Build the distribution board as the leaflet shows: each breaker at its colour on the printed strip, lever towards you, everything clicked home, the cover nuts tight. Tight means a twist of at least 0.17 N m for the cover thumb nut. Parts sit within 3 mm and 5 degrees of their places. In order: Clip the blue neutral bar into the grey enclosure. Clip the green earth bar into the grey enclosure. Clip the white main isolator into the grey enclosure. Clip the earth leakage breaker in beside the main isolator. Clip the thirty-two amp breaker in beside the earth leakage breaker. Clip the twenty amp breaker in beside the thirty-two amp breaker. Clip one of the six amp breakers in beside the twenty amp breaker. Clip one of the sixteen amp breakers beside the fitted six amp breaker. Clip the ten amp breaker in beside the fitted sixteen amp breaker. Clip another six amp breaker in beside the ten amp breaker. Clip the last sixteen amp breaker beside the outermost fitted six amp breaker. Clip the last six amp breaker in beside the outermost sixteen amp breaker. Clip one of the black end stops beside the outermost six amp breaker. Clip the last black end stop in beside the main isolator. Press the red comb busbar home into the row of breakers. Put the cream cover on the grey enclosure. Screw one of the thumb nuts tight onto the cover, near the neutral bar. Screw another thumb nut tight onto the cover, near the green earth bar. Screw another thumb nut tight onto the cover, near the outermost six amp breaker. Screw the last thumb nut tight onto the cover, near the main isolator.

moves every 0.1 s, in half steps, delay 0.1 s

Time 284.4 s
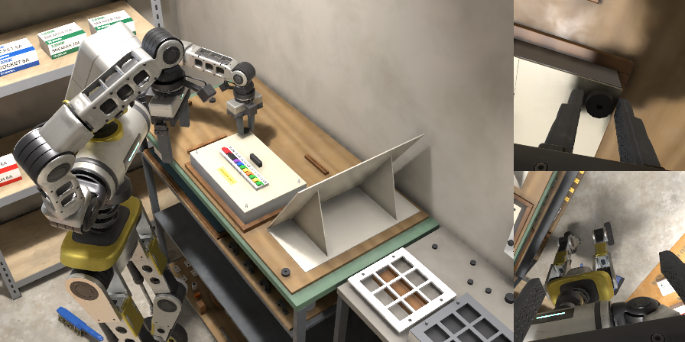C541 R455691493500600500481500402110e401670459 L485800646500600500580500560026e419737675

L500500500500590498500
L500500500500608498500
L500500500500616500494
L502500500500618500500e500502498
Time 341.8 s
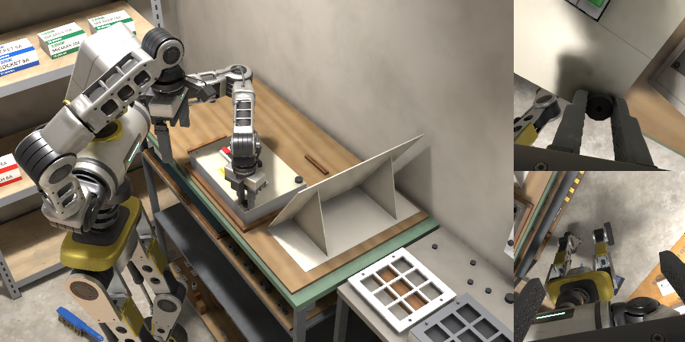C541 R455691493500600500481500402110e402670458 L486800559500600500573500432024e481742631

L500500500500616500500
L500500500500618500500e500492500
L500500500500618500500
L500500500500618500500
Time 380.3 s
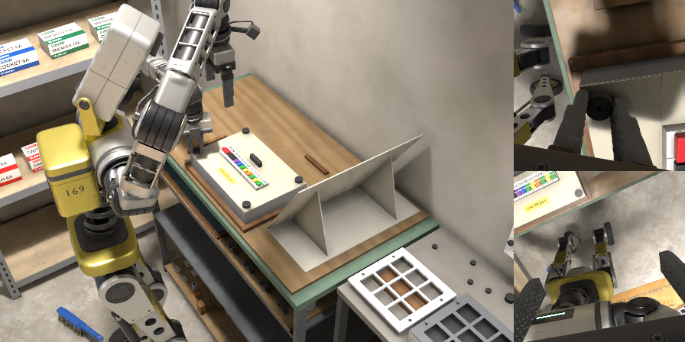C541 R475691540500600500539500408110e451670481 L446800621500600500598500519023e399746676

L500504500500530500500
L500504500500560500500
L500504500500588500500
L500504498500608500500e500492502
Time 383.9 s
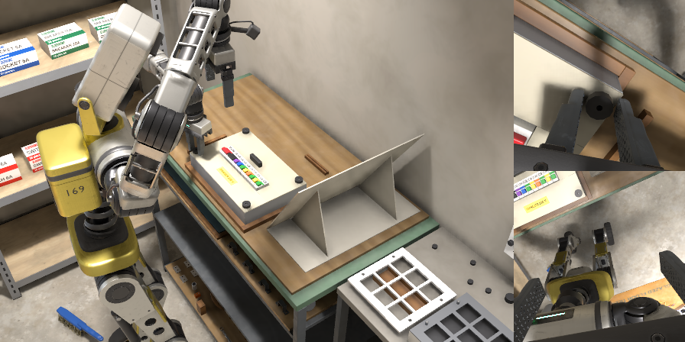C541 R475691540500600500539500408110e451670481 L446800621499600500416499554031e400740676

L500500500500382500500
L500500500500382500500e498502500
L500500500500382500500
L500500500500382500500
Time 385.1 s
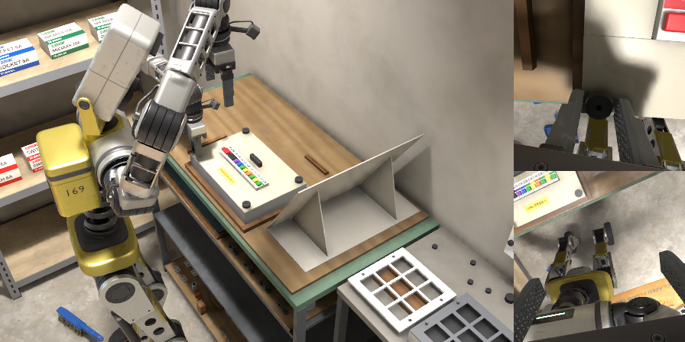C541 R475691540500600500539500408110e451670481 L446800621500600500550500414031e399744676

L500500500500382500500
L500500500500384500500e500504500
L500500500500400500500
L500500500500422500500
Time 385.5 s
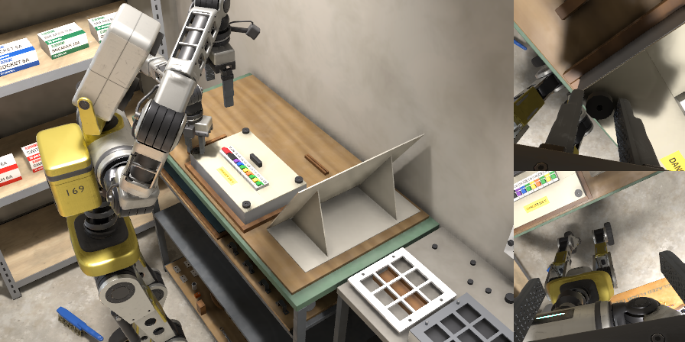C541 R475691540500600500539500408110e451670481 L446800621500600500599500484031e399745676

L500500500500456500500
hold
L500500500500498500500
hold
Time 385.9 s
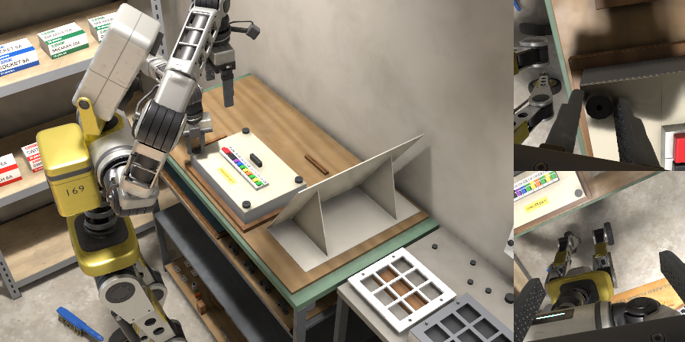C541 R475691540500600500539500408110e451670481 L446800621500600500598500521031e399745676

hold
L500502500500532500487
L500502500500566500500
L500500500500592500500e500490502
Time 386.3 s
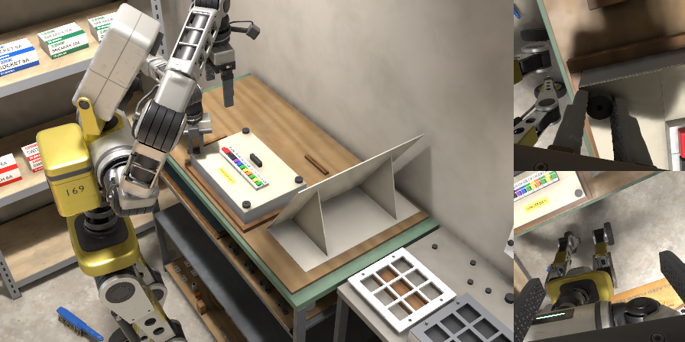C541 R475691540500600500539500408110e451670481 L446800621500600500600500505023e399745676

L500500500500608500500
L500500500500616500500
L500500500500618500500
L500500500500618500500
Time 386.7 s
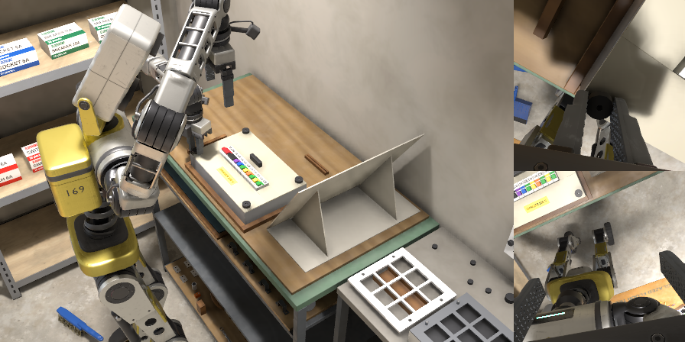C541 R475691540500600500539500408110e451670481 L446800621500600500572500431023e399744676

L500500500500618502500e504488500
L500500500500618502500
L500500498500618500500
L500500498500618500500
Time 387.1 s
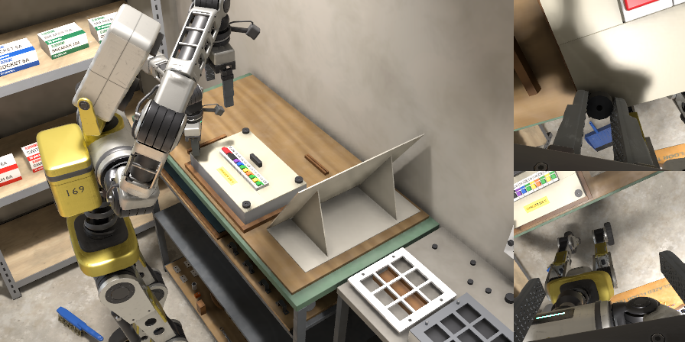C541 R475691540500600500539500408110e451670481 L446800621500600500492500400023e400742676

L500500498500618500500
L500500498500618500500e502492500
L500500498500618500500
L500500498500618500500
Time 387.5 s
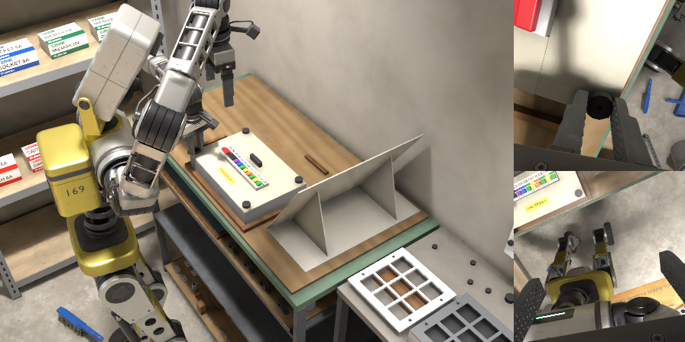C541 R475691540500600500539500408110e451670481 L446800621500600500418500443023e400742676

L500500498500620500500
L500500498500620500500
L500500498500618500500e502490500
L500500498500618502500
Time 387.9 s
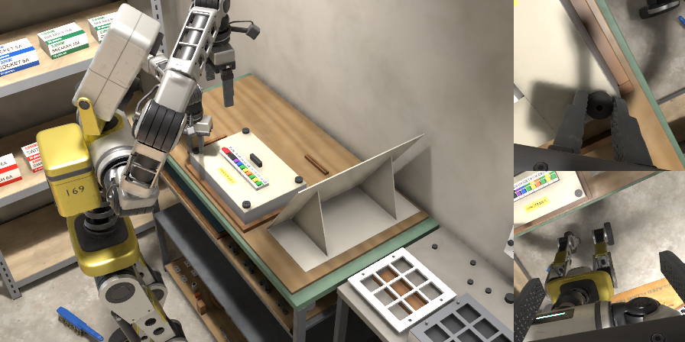C541 R475691540500600500539500408110e451670481 L446800621500600500404500529023e400741676

L500500498500618502500
L500500498500618500500
L500500498500618500500
L500500498500618500500e500488502
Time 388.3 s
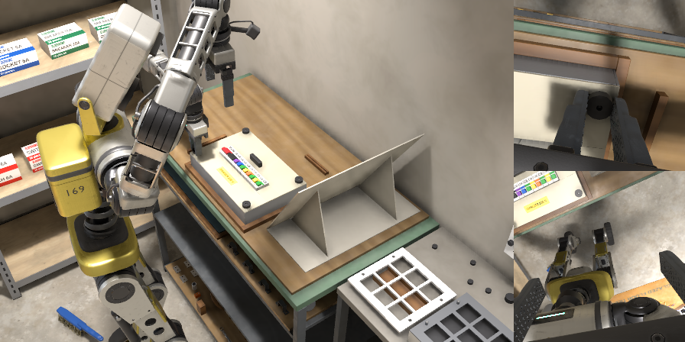C541 R475691540500600500539500408110e451670481 L446800621500600500462500592023e400740676

L500500498500616500500
L500500500500600500500
L500500500500572500510
L500500500500514500508
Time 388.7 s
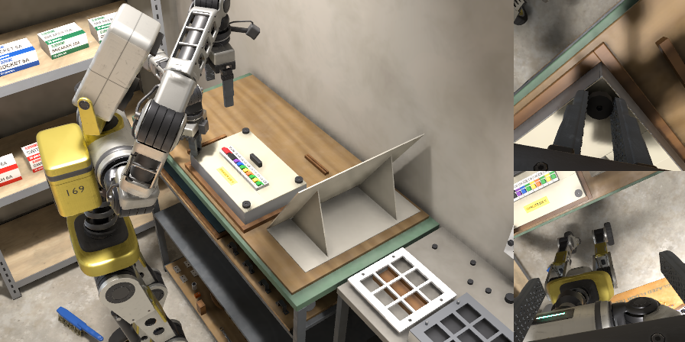C541 R475691540500600500539500408110e451670481 L446800621500600500538500592024e400738676

L500500500500454500500
L500500500500412500500
L500500500500390500500
L500500500500384500500e500502500
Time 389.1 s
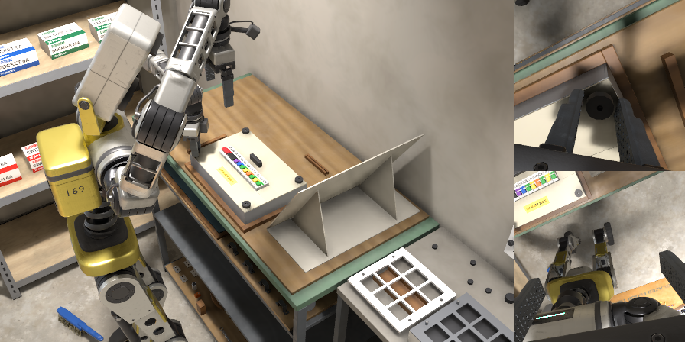C541 R475691540500600500539500408110e451670481 L446800621500600500500500600031e400739676

L500500500500382500500
L500500500500382500500
L500500500500382500500e500504500
L500500500500382500500
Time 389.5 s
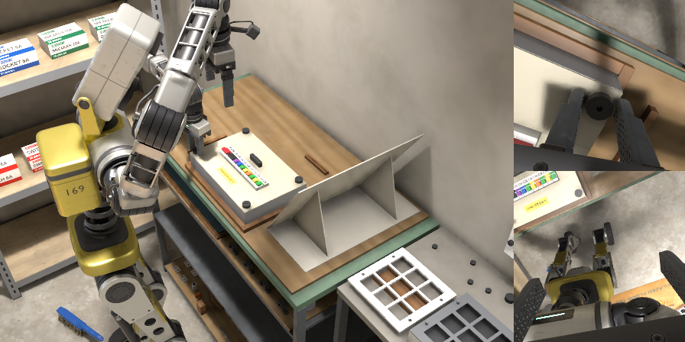C541 R475691540500600500539500408110e451670481 L446800621500600500422500563031e400740676

L500500500500382500500
L500500500500382500500e500500500
L500500500500382500500
L500500500500382500500
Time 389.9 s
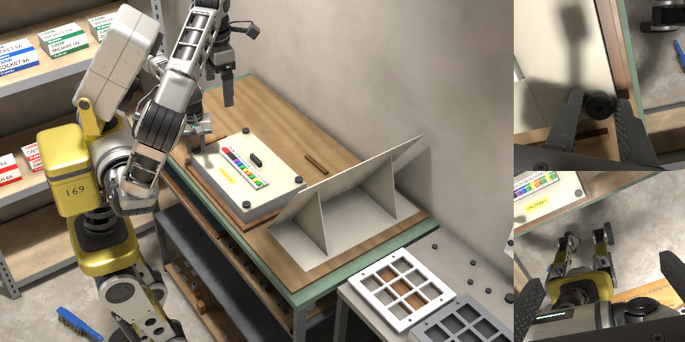C541 R475691540500600500539500408110e451670481 L446800621500600500402500479031e400741676

L500500500500382500500
L500500500500382500500
L500500500500382500500e500498500
L500500500500382500500
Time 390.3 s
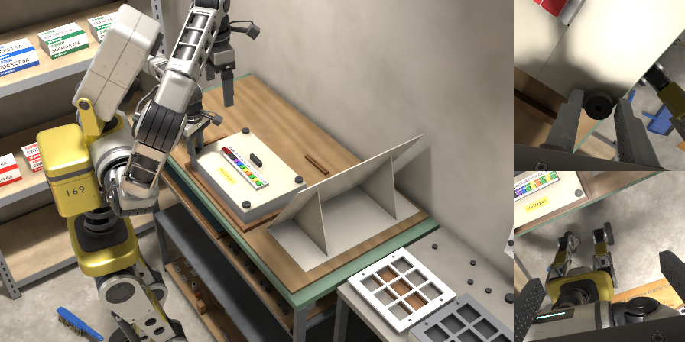C541 R475691540500600500539500408110e451670481 L446800621500600500455500411031e400743676

L500500500500382500500
L500500500500382500500
L500500500500382500500
L500500500500384500500
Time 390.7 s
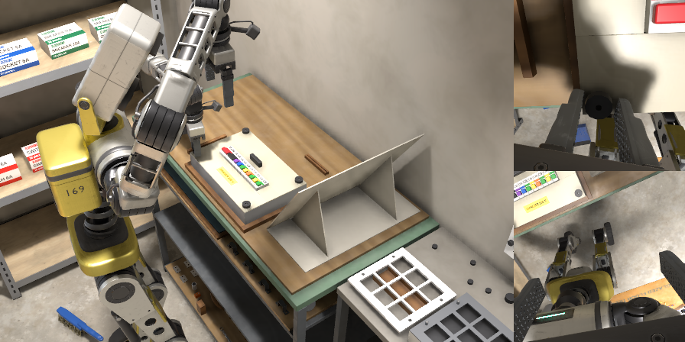C541 R475691540500600500539500408110e451670481 L446800621500600500541500409031e399743676

L500500500500384500500e500500500
L500500500500382500500
L500500500500384500500
L500500500500400500500
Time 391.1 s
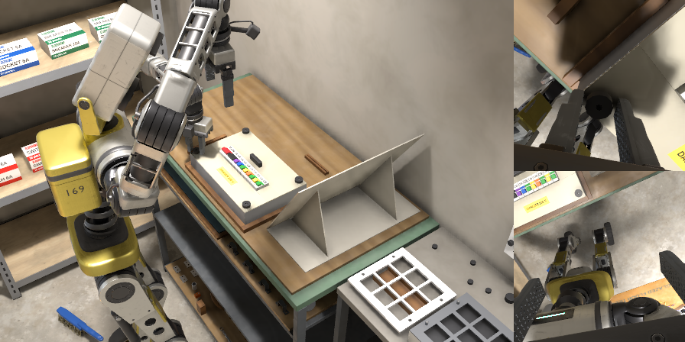C541 R475691540500600500539500408110e451670481 L446800621500600500596500473031e399744676

L500500500500422498500
L500500500500456500500
L500500500500486500500
L500500500500498500500
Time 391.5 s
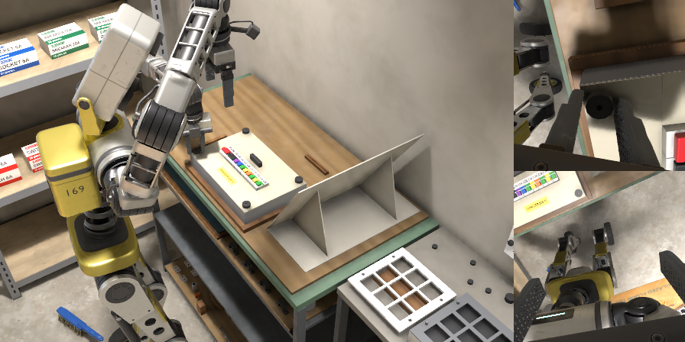C541 R475691540500600500539500408110e451670481 L446800621500600500598500521031e399746676

hold
L500500500500506500487
L500500500500532500500
L500502500500562500500e502490500
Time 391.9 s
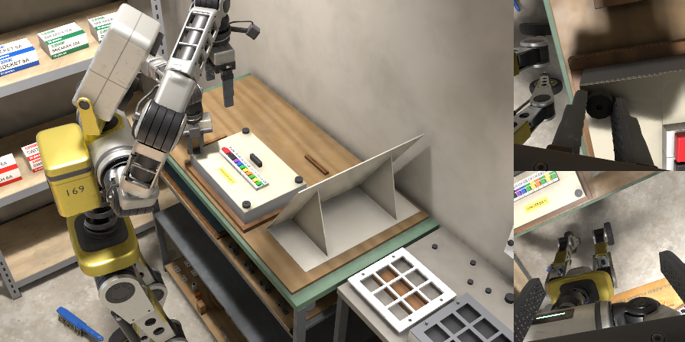C541 R475691540500600500539500408110e451670481 L446800621500600500599500516024e399746676

L500502500500590500500
L500502500500608500500
L500502500500616500500
L500500500500618500500
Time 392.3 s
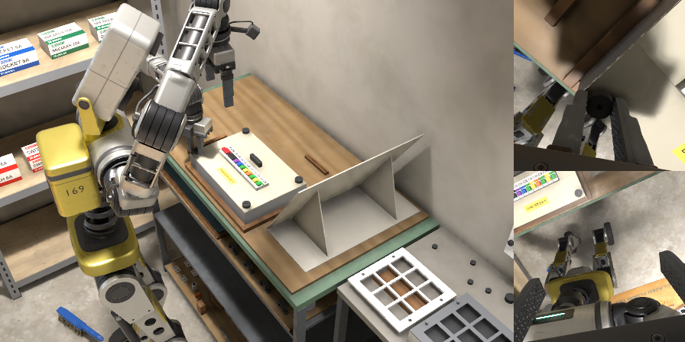C541 R475691540500600500539500408110e451670481 L446800621500600500586500448024e399744676

L500500500500618500500e502492500
L500500500500618500500
L500500500500618500500
L502500500500618500500
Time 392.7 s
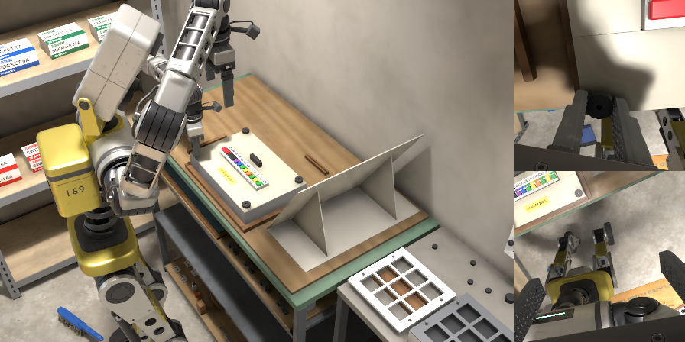C541 R475691540500600500539500408110e451670481 L446800621500600500514500401024e399743676

L502500500500618500500e504488500
L502500498500618500500
L500500498500618500500
L500500498500618500500
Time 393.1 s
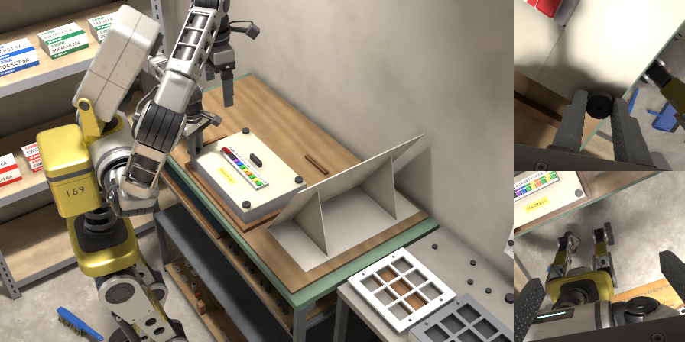C541 R475691540500600500539500408110e451670481 L446800621500600500432500427024e400742676

L500500498500618500500
L500500498500618500500e502492500
L500500498500618500500
L500500498500618500500
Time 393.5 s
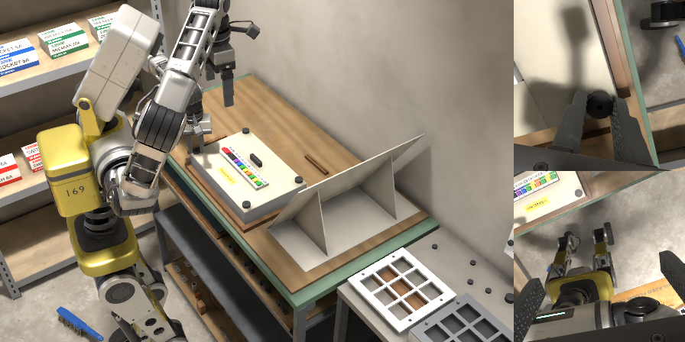C541 R475691540500600500539500408110e451670481 L446800621500600500400500506024e400741676

L500500498500618500500
L500500498500618500500e502494500
L500500498500618500500
L500500498500618500500
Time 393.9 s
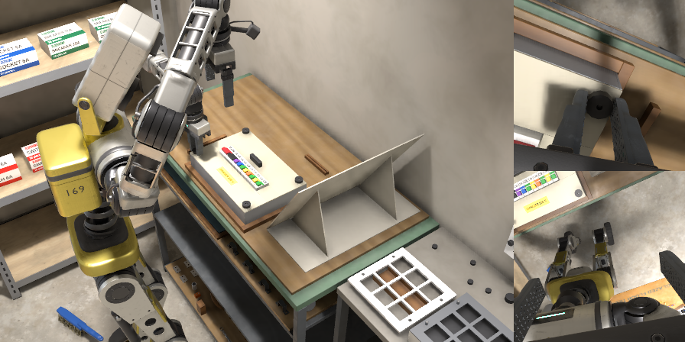C541 R475691540500600500539500408110e451670481 L446800621500600500442500581024e400740676

L498500498500618500500
L498500498500616500500e500494500
L498500500500600500500
L498500500500574500510
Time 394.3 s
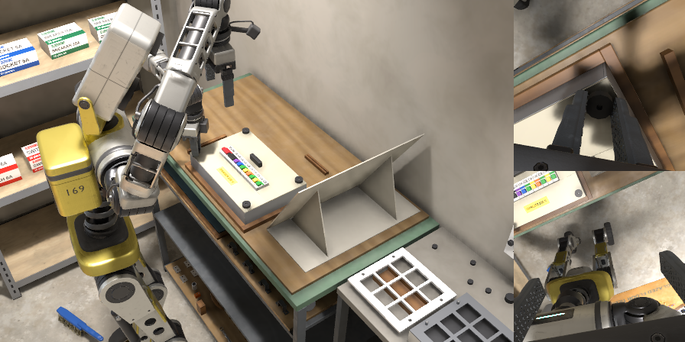C541 R475691540500600500539500408110e451670481 L446800621500600500524500597024e400739676

L498500500500514500507
L500500500500454500500
L500500500500412500500e502496500
L500500500500390500500
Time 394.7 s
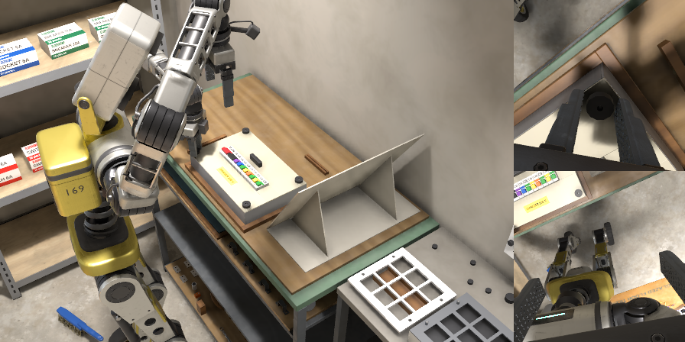C541 R475691540500600500539500408110e451670480 L446800621500600500520500598031e400739676

L500500500500384500500
L500500500500382500500
L500500500500382500500
L500500500500382500500
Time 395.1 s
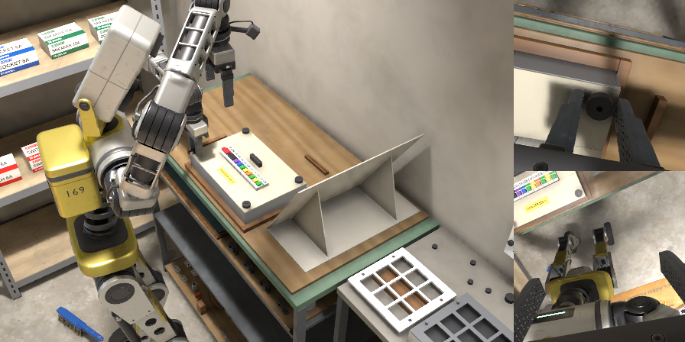C541 R475691540500600500539500408110e451671481 L446800621500600500438500578031e400740676

L500500500500382500500e500500500
L500500500500382500500
L502500500500382500500
L500500500500382500500
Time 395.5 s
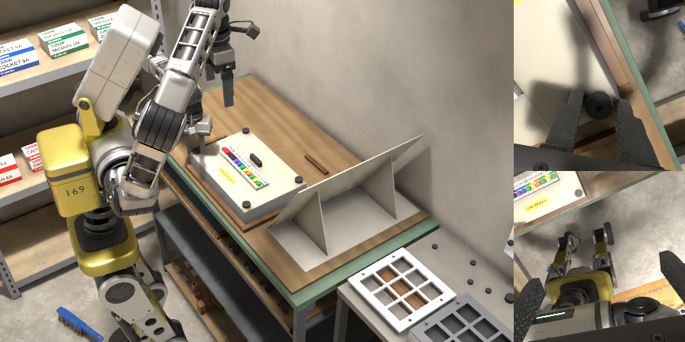C541 R475691540500600500539500408110e451670481 L446800621500600500400500501031e400740676

L500500500500382500500
L500500500500382500500e500502500
L500500500500382500500
L500500500500382500500
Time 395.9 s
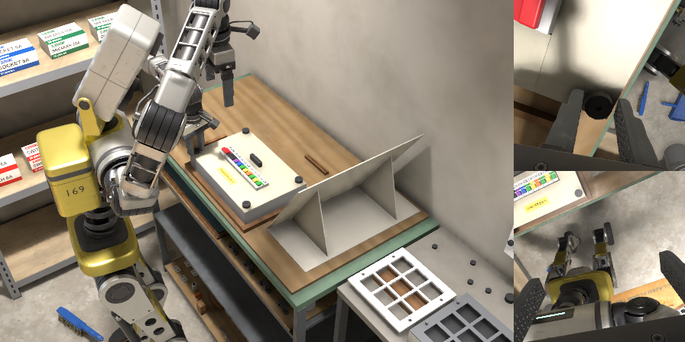C541 R475691540500600500539500408110e451670481 L446800621500600500436500423031e400742676

L500500500500382500500e500502500
L500500500500382500500
L500500500500382500500
L500500500500382500500
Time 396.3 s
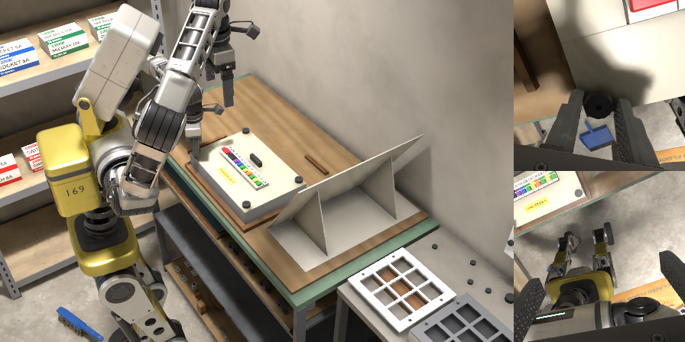C541 R475691540500600500539500408110e451670481 L446800621500600500520500402031e400743676

L500500500500382498500e498502500
L500500500500384498500
L500500500500384500500
L500500500500384500500
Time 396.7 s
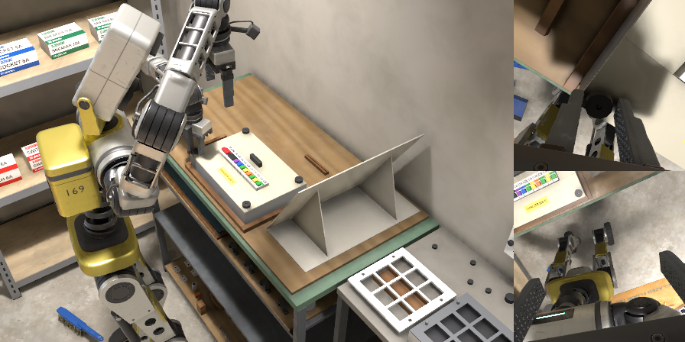C541 R475691540500600500539500408110e451670481 L446800621500600500588500453031e399744676

L500500500500400500500e500502500
L500500500500422500500
L500500500500456500500
hold
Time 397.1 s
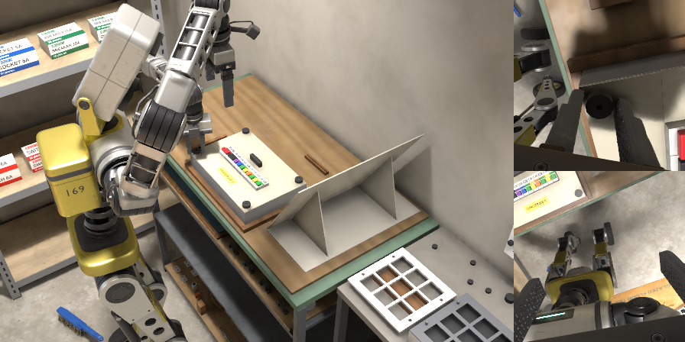C541 R475691540500600500539500408110e451670481 L446800621500600500598500518031e400745676

L500500500500498500500
hold
hold
L500500500498532500487
L500502500498566500500
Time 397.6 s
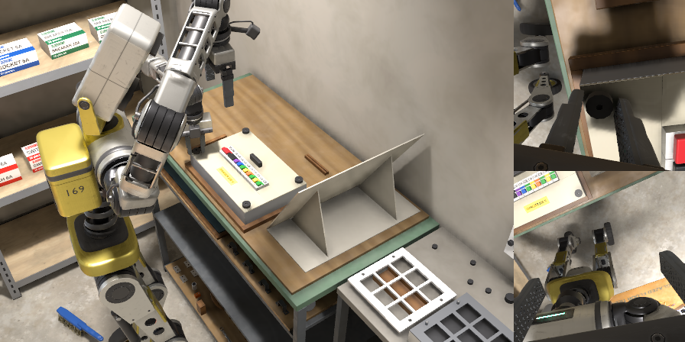C541 R475691540500600500539500408110e451670481 L446800621500600500598500521031e400745676

L500502500500592500500
L500502500500608500500e502492500
L500502500500616500500
L500502500500618500500
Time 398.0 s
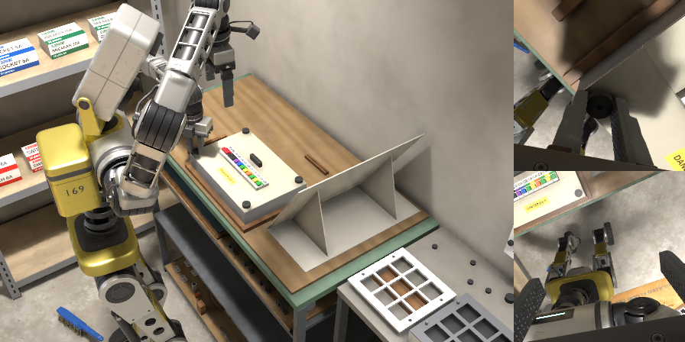C541 R475691540500600500539500408110e451670481 L446800621500600500591500458024e399744676

L500502500500618500500
L500500500500618500500e502492500
L500500500500618500500
L500500500500618500500
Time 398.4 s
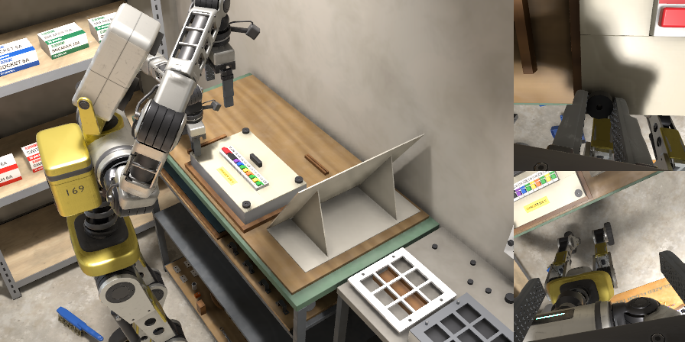C541 R475691540500600500539500408110e451670481 L446800621500600500525500403024e399743676

L500500500500618500500
L500500498500618500500e502492500
L500500498500618500500
L500500498500618500500
